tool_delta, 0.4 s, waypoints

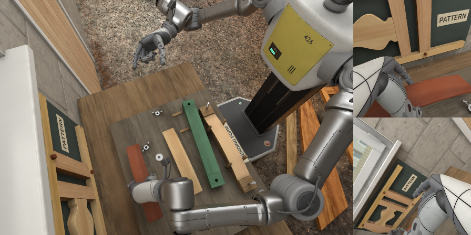R -105 501 451, -4 10 -99, -96 28 7, 60, tips 10 -1 134, 16 102 136, 6 47 81, -11 43 72. L -138 730 88, -18 89 41, 92 1 39, 33, tips 13 -16 134, 17 -83 136, 7 -49 68, -11 -47 60. Base. Camera 835, -1 90 43, 100 1 0

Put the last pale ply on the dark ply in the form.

R484496520504493497492t500507500i500492500m500500498r500500499 L519592461499500500485t501485498i501515498m500501500r500501500 B500500500
